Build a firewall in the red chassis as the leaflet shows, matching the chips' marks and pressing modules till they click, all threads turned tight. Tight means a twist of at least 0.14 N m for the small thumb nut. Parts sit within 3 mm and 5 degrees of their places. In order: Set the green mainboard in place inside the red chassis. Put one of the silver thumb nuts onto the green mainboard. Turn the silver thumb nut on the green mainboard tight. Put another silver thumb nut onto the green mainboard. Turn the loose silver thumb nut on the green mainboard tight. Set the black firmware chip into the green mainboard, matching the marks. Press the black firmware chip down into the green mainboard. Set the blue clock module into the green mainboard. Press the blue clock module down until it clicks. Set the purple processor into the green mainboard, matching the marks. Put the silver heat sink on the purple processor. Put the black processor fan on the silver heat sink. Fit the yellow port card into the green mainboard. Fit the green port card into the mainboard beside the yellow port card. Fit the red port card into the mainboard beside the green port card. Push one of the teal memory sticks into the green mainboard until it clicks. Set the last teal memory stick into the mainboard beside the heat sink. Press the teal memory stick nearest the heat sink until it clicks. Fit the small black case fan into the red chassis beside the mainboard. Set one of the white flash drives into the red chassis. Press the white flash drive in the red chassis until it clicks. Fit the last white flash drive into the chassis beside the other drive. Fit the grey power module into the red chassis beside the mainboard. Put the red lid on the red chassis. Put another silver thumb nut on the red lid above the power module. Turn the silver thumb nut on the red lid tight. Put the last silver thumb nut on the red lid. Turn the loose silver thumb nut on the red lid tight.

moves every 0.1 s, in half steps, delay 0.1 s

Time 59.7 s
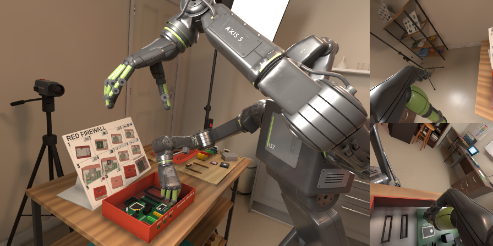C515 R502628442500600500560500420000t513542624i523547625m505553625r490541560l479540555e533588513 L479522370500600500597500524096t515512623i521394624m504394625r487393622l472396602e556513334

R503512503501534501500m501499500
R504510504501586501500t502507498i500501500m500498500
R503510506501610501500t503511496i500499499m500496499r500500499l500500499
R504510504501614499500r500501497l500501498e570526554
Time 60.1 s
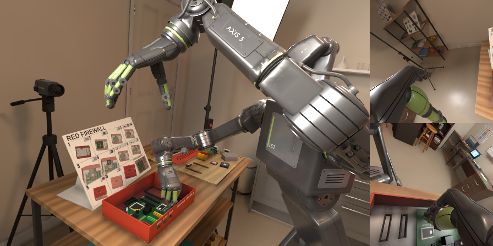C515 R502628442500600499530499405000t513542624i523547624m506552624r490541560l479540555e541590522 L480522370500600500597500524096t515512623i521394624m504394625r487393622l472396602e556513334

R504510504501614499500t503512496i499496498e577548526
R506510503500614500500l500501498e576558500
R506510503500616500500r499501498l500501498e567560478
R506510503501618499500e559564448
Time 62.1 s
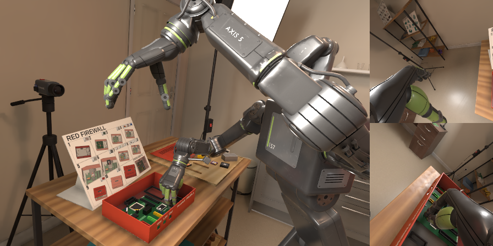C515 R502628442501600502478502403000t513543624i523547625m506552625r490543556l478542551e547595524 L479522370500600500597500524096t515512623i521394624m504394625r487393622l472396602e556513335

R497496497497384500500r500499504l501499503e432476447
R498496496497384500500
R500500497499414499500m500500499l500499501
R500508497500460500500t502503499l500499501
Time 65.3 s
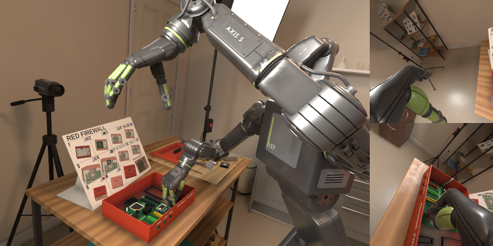C515 R503628442500600502446502416000t512543624i523546624m506552625r490543556l478542551e551597526 L479522370500600500597500524096t515512623i521394624m504394625r487393622l472396602e556513335

R496496502497388500500t502502499i501504501m500501500r500499504l501498503
R499496499497386500500t502503499i501503501r500499504l501498504
R498496496499384499500t502504499m500499500r500499503
R498496496499388499500m500499500
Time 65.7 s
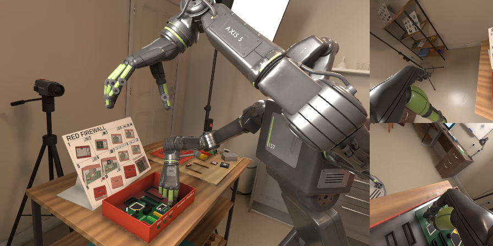C515 R502628442500600501526501404000t513542624i523547625m506553625r490542560l479540554e538590519 L479522370500600500597500524096t515512623i521394624m504394625r487393622l472396602e556513335

R500502497499426499500i501502500
R501510499499476499500
R504512501500538500500t502503499
R504512504503590500500t502506498i500501500m500499500
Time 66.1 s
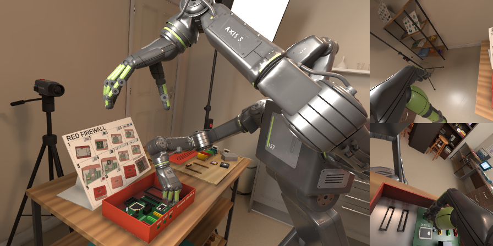C515 R502628442500600499561499421000t513542624i523546624m506552624r490541560l479540555e535589515 L480522369500600500597500524096t515512623i521394624m504394625r487393622l472396602e556513334

R504512504503612500500t503511496i500500499m500497499r500501499l500500499e569528561
R504512504501614499500r500501498l500501498e570528551
R504512504501612499500t504512496i499497499m500496499r500501497e565528536
R504510504501610499500l500501498e560534512
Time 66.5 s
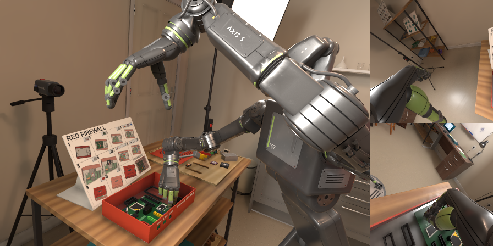C515 R502629442500600499487499401000t513543624i523546624m506552624r490542559l478541554e548594526 L480522370500600500597500524096t515512623i521394624m504394625r487393622l472396602e556513335

R506510503501610499500r499501498l500501498e557550485
R506512503501614499500e555564453
R506512503501618499500r500501498
R504512501501620499500
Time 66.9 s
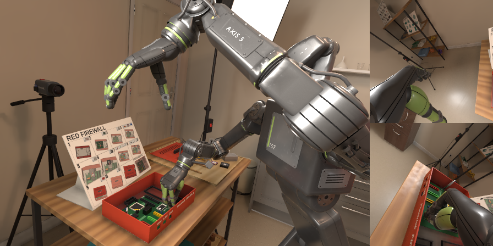C515 R503629441500600499419500442000t513544624i523546624m506552624r490543557l478542551e559607517 L480522370500600500597500524096t515512623i521394624m504394625r487393622l472396602e556513335

R504512501501622499500
R503510503501620499500
R504506504501590499500
R504498504501542499500
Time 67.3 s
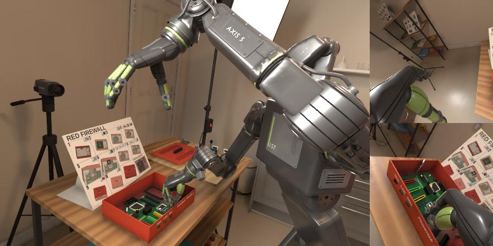C515 R503629441500600499403500523000t513544624i523546624m506552624r490543556l478542551e563616492 L480522369500600500597500524096t515512623i521394624m504394625r487393622l472396602e555513335

R503494506501482499500t503509497i499499499e492494523
R502494507500426500500i499499499r499500500
R502496507499394501500t503508497i499499499m500496498r500500501
R503496506497384500500
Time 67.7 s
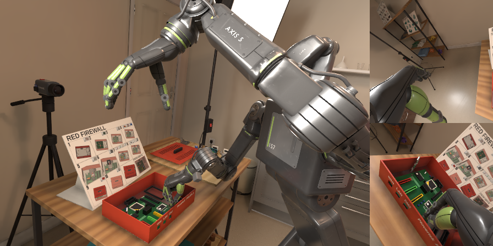C515 R503628441501600501400501496000t513544624i523546624m506553625r490543556l478542551e562612506 L479522370500600500597500524096t515512623i521394624m504394625r487393622l472396602e556513334

R500496503497384500500t503509497
R499496501497384500500t503510497m499496498
R497496500497386500500
R496496502496388499500t503503499i501502500m500499500
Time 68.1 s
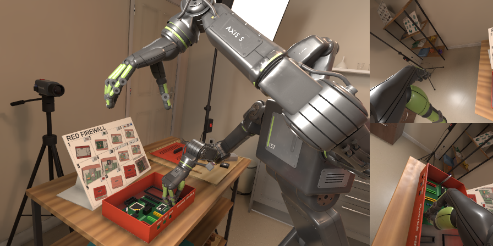C515 R503629442500600502438502421000t512543624i523546624m506552624r490543557l478542551e553599525 L480522370500600500597500524096t515512623i521394624m504394625r487393622l472396602e556513334

R496496502496388499500t503503499m500499500r500499502l501499502e442458501
R496496499496386499500t502503499i501503501r500499503l501499503
R498496496497384500500t502503499m499500500r500498503l501499503
R498496496497384500500r500499503l500499502
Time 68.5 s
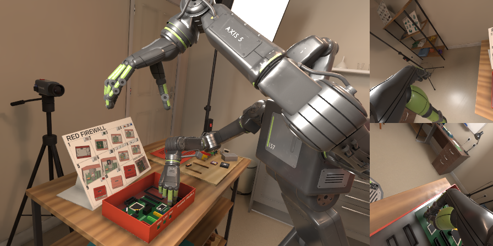C515 R502628442500600501518501402000t513542624i523547624m506552625r490542559l479541553e540591520 L479522370500600500597500524096t515512623i521394624m504394625r487393622l472396602e556513335

R498500496499408499500
R500508497499454499500t502503499m500499500
R503512500500514500500i501502500
R506512503503572500500t502506498i501501500m501499500
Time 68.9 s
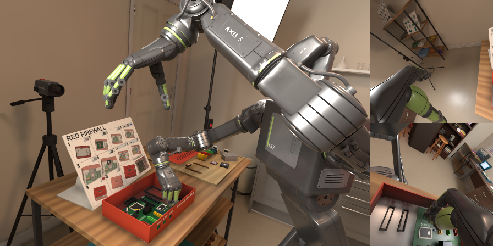C515 R501628442500600499564499423000t512542624i523546624m505552624r490541561l478540555e534589514 L479522369500600500597500524096t515512623i521394624m504394625r487393622l472396602e556513334

R504512504503606500500t503510496i500500499m500497499r500500499
R504512504501614499500t503512496r500500497l500501498
R507510504501614499500t504512496i499499499m500496499e574536538
R506510503501612499500i499497499l501501498e578556504
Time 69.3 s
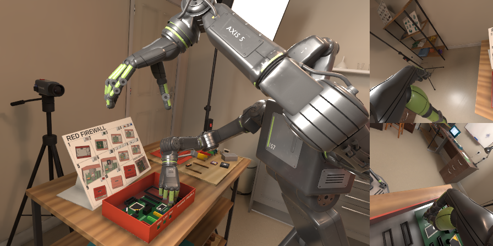C515 R502629442500600500495500400000t512543624i523545624m505552624r490541559l478540554e547594525 L480522370500600500597500524096t515512623i521394624m504394625r487393622l472396602e556513335

R506510503501614499500r499501498l500501498e574564479
R506510503501618499500e566566455
R506510503501620499500r500501498
R504510501500620500500r500501498
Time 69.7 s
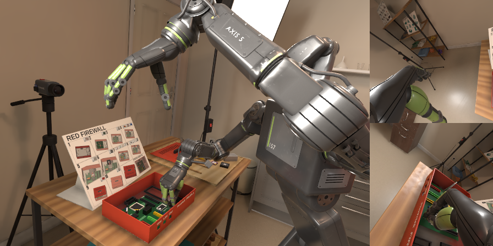C515 R502629441500600500422500437000t513544624i523546624m506552624r490542557l478542552e560608516 L480522370500600500597500524096t515512623i521394624m504394625r487393622l472396602e556513335

R504510501500620500500r500501499
R504510501501620499500e522540376
R504510501501602499500e502520398
R506510503501558499500e497508448
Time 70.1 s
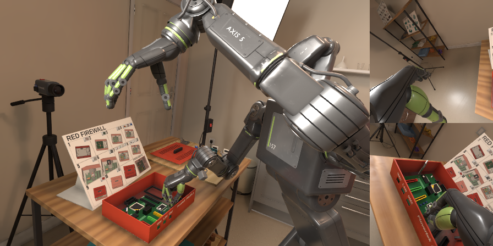C515 R503629441500600500402500518000t513544624i523545624m506552624r490543556l478542551e564616492 L480522369500600500597500524096t515512623i521394624m504394625r487393622l472396602e555513335

hold
hold
hold
R504502504t503510497i499500499
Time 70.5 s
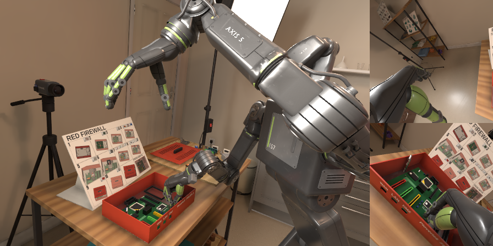C515 R503629441499600500405500533000t513544624i523545624m506552624r490543556l478542551e564616490 L480522369500600500597500524096t515512623i521394624m504394625r487393622l472396602e556513335

R504496504500494497500
R503494506499454499500t503509497
R502496507499410501500t503508497m500496498
R500496506499388501500r500500501
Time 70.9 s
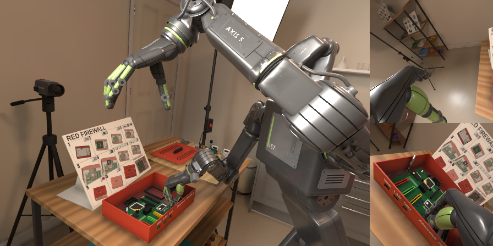C515 R503629441501600501400501509000t513544624i523546624m506552625r490543556l478542551e563615500 L479522369500600500597500524096t515512623i521394624m504394625r487393622l472396602e556513335

R500496506497384500500e472446621
R499496504497384500500t503510497
R497496503497384500500
R496496502496386499500t503503499i501503500m500499500r500500499
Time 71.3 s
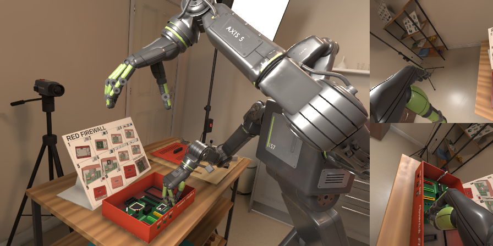C515 R503629442500600502429502430000t512543624i523546624m506552624r490543557l478542551e555602523 L480522370500600500597500524096t515512623i521394624m504394625r487393622l472396602e556513335

R496494502496388499500i501503501r500499501l501499502e444450519
R496496499497388500500t502503499m499500500r500499503l501499503
R497496497497384500500r500499504l501499503
R497496497499382499500
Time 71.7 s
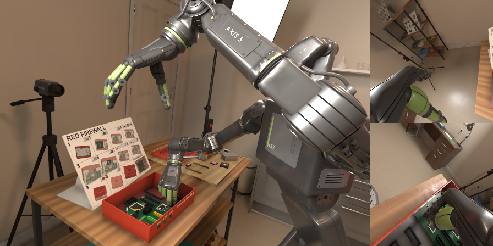C515 R502628442500600501505501400000t513543624i523547624m506552625r490542559l479541553e542593522 L479522370500600500597500524096t515512623i521394624m504394625r487393622l472396602e556513335

R498496496499388499500m500499500
R500502497499428499500i501502500
R501510499499478499500
R504512501500538500500i501503501
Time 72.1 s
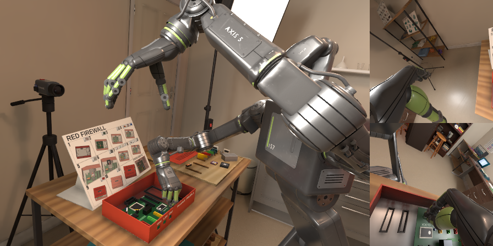C515 R501629442500600499564499424000t512543624i523547624m506552624r490542561l479540555e533589513 L479522369500600500597500524096t515512623i521394624m504394625r487393622l472396602e556513335

R504512504503588500500t502505498i501503500
R504512504503614500500t503509497i500501500m500497500r500500499e572528561
R504512504501618499500t503511496i500500499m500496499r500500498l500500498e575530551
R504512504501618499500i500499499r500501497e569530534
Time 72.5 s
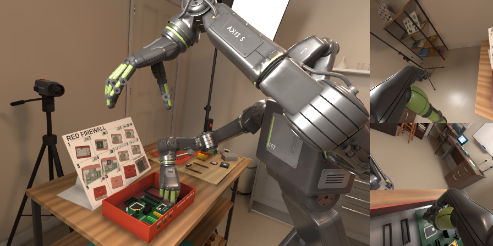C515 R502629442500600500507500400000t512543624i523546624m506552624r490542560l479540555e546594524 L480522370500600500597500524096t515512623i521394624m504394625r487393622l472396602e556513335

R504512504501616499500t504512497i499497499e564540510
R506512503501614499500r500501498l500501498e561554478
R506510503501616499500t504511496m500496499r500501498e556566446
R506512503501620499500
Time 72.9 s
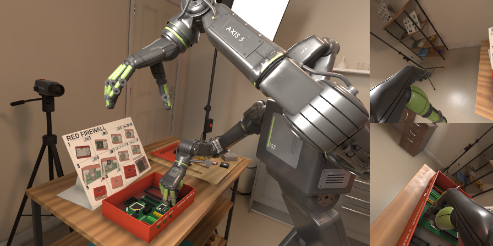C515 R502629441500600500430500429000t513544624i523546624m506552624r490543557l478541552e558605520 L480522369500600500597500524096t515512623i521394624m504394625r487393622l472396602e556513335

R504512501501622499500
R504512501501620499500
R503510503501616499500
R504504504501582499500
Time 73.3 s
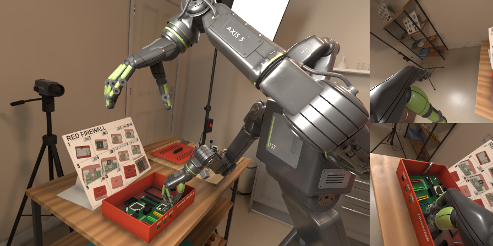C515 R503629441500600500400500508000t513544624i523546624m506552624r490543556l478541551e564616495 L480522369500600500597500524096t515512623i521394624m504394625r487393622l472396602e555513335

R504496504501532499500
R503494506500470500500t503509497i499499499e493492537
R502496507499418501500i499499499
R502496507499390499500i499499499m500496498
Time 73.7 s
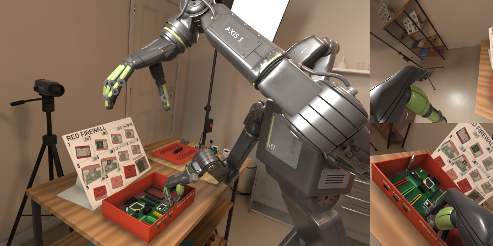C515 R503629441500600501401500513000t513544624i523546624m506553625r490543556l478541551e563614500 L479522369500600500597500524096t515512623i521394624m504394625r487393622l472396602e556513335

R500496506499384499500t503509497
R499496504497384500500
R499496501497384500500m499496498
R497496500496386499500t503504499i500502501m500498500
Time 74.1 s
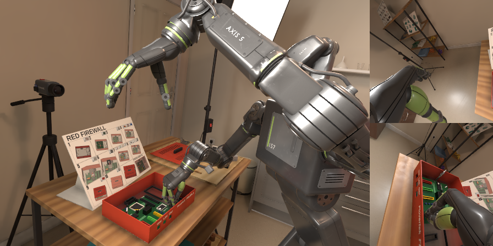C515 R503629442501600502426502433000t512543624i523546624m507552624r490543556l478541551e556602522 L480522370500600500597500524096t515512623i521394624m504394625r487393622l472396602e556513335

R496496502496388499500t502503499i501503501m500499500r500499501l501500501
R496496502496388499500r500499503l501499502e442460495
R496496499497386500500m499500500r500499503l501499503
R497496494497384500500i501502500
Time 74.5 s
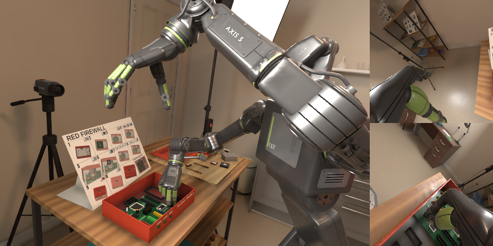C515 R502628443500600501501501400000t513543624i523547625m506552625r490542558l479541553e543593522 L479522370500600500597500524096t515512623i521394624m504394625r487393622l472396602e556513334

R498496496499384499500t502503499r500499501
R500502497499418499500l500500501
R500510497499466499500r500499501
R503512500500526500500
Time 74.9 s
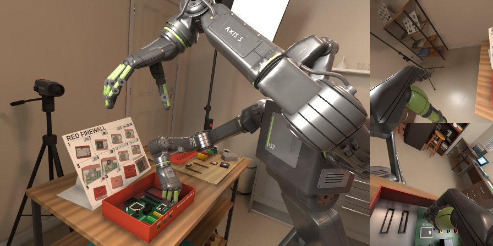C515 R502629442500600499564499423000t512543624i523546624m505552624r490541560l479540554e533589512 L479522369500600500597500524096t515512623i521394624m504394625r487393622l472396602e556513334

R503512503501580501500t502506498i501502500m500499500
R504512504503608500500t503511496i500501499m500497499r499501499l500500499
R504512504501616499500t503512496r499501498l500501498e570528554
R504510504501614499500i500498499r500501497e569532537
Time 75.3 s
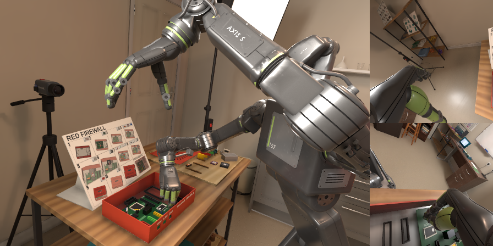C515 R502629442500600500512500401000t512543623i523545624m505552624r490541560l478540554e545593523 L480522370500600500597500524096t515512623i521394624m504394625r487393622l472396602e556513335

R504510504501614499500t504512497i499497499m500496499l500501498e564538516
R504510501501614499500r500501498l500501498e560548488
R504510501500618500500r500501498e558562455
R504512501500620500500e552570423
